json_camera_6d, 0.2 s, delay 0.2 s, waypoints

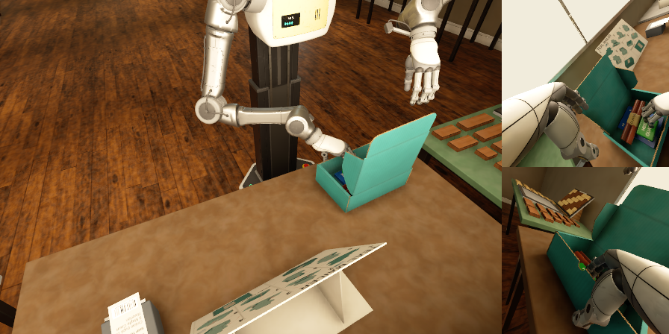R 325 -9 1055, 34 70 63, 83 9 -54, 70, tips 12 8 134, 25 94 135, 6 95 136, -12 94 131. L 478 -220 862, 8 76 64, 6 -64 76, 70, tips 12 -8 134, 25 -94 136, 6 -94 135, -11 -95 132. Base. Camera 1595, -8 -71 -70
{"right": {"position": [0.325, -0.009, 1.055], "rotation": [0.435, -0.713, 0.551, 0.834, 0.087, -0.545], "gripper": 0.070, "thumb": [0.012, 0.008, 0.134], "index": [0.025, 0.094, 0.135], "middle": [0.006, 0.095, 0.136], "ring": [-0.012, 0.094, 0.131]}, "left": {"position": [0.478, -0.220, 0.862], "rotation": [-0.995, 0.026, 0.095, 0.056, -0.644, 0.763], "gripper": 0.070, "thumb": [0.012, -0.008, 0.134], "index": [0.025, -0.094, 0.136], "middle": [0.006, -0.094, 0.135], "ring": [-0.011, -0.095, 0.132]}, "base": [0.000, 0.000, 0.000]}

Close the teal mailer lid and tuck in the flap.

{"right": {"position": [0.323, -0.001, 1.065], "rotation": [0.438, -0.719, 0.540, 0.846, 0.126, -0.518], "gripper": 0.066, "thumb": [0.012, 0.009, 0.134], "index": [0.025, 0.094, 0.135], "middle": [0.005, 0.087, 0.137], "ring": [-0.012, 0.095, 0.131]}, "left": {"position": [0.472, -0.209, 0.822], "rotation": [-0.992, 0.126, -0.003, -0.076, -0.580, 0.811], "gripper": 0.070, "thumb": [0.012, -0.008, 0.134], "index": [0.025, -0.094, 0.135], "middle": [0.006, -0.094, 0.135], "ring": [-0.012, -0.096, 0.132]}, "base": [0.000, 0.000, 0.001]}
